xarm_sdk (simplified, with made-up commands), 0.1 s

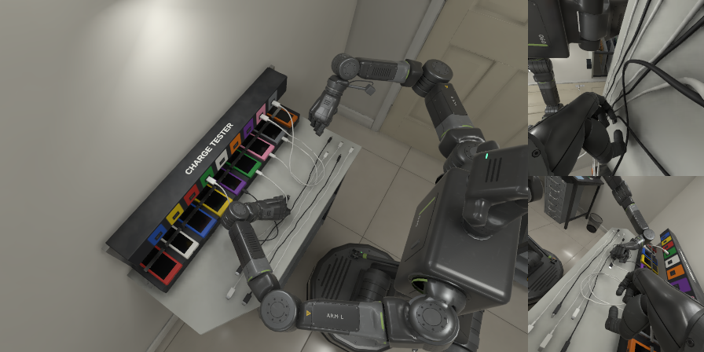R 444 -262 161, 0 1 -100, 12 99 1, 11, tips 18 28 107, 18 65 108, 6 43 74, -10 40 66, -21 40 59. L 491 7 12, 18 -69 -70, 97 25 0, 11, tips 18 -28 107, 18 -65 108, 6 -43 74, -10 -40 66, -22 -39 60. Base. Camera 318 418 1049, 23 -42 -88, -89 -46 -1
right.set_servo_cartesian([444.5, -261.8, 161.1, 179.7, 0.1, 173.2])
right.set_gripper_position(100)
right.move_thumb(17.9, 28.0, 106.9)
right.move_index(17.5, 65.1, 108.0)
right.move_middle(6.4, 43.5, 74.2)
right.move_ring(-9.6, 40.0, 65.9)
right.move_little(-21.0, 39.5, 59.0)
left.set_servo_cartesian([491.3, 7.1, 12.0, 180.0, 45.2, 104.3])
left.set_gripper_position(97)
left.move_thumb(17.6, -28.5, 106.7)
left.move_index(17.7, -65.4, 107.8)
left.move_middle(6.5, -43.3, 74.3)
left.move_ring(-9.7, -40.1, 66.0)
left.move_little(-21.6, -38.7, 60.0)
base.move(0.0, 0.0, 0.0)

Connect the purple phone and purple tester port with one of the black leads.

right.set_servo_cartesian([444.3, -261.5, 161.2, 179.7, 0.1, 173.2])
right.set_gripper_position(101)
right.move_thumb(18.0, 28.2, 106.9)
right.move_index(17.7, 65.7, 107.8)
right.move_middle(6.3, 44.1, 73.5)
right.move_ring(-9.7, 39.9, 65.8)
right.move_little(-21.4, 39.6, 58.7)
left.set_servo_cartesian([489.8, 7.1, 2.8, 180.0, 45.1, 101.8])
left.set_gripper_position(96)
left.move_thumb(18.3, -28.2, 106.7)
left.move_index(17.6, -65.4, 107.7)
left.move_middle(6.5, -43.3, 73.8)
left.move_ring(-9.8, -40.3, 65.3)
left.move_little(-21.4, -38.7, 60.0)
base.move(0.1, 0.0, 0.0)
